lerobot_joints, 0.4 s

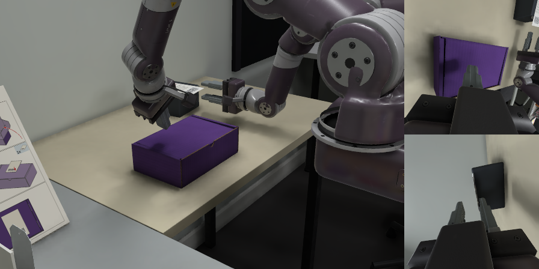R joints 13 101 -13 71 -18 -70 97, 717 -280 87, 100 5 -1, -1 1 -100, 32. L joints -2 58 -3 97 79 30 -66, 569 62 128, 29 -50 -81, -3 -85 52, 0. Torso joints 748. Base. Camera -154 782 543, 59 -70 -40, -77 -64 -1
{"right_j1.pos": 13.3, "right_j2.pos": 101.1, "right_j3.pos": -12.9, "right_j4.pos": 70.9, "right_j5.pos": -17.6, "right_j6.pos": -69.8, "right_j7.pos": 96.8, "right_grip.pos": 34, "left_j1.pos": -1.9, "left_j2.pos": 58.4, "left_j3.pos": -2.9, "left_j4.pos": 97.0, "left_j5.pos": 78.6, "left_j6.pos": 30.2, "left_j7.pos": -66.3, "left_grip.pos": 0, "t1.pos": 747.9, "forward.pos": 0.0, "left.pos": 0.0, "turn_left.pos": 0.0}

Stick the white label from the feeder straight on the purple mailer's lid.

{"right_j1.pos": 12.1, "right_j2.pos": 107.9, "right_j3.pos": -15.1, "right_j4.pos": 57.3, "right_j5.pos": -16.9, "right_j6.pos": -61.0, "right_j7.pos": 99.0, "right_grip.pos": 34, "left_j1.pos": -1.9, "left_j2.pos": 58.4, "left_j3.pos": -2.9, "left_j4.pos": 97.0, "left_j5.pos": 78.7, "left_j6.pos": 30.2, "left_j7.pos": -66.3, "left_grip.pos": 0, "t1.pos": 747.9, "forward.pos": 0.0, "left.pos": 0.0, "turn_left.pos": 0.0}
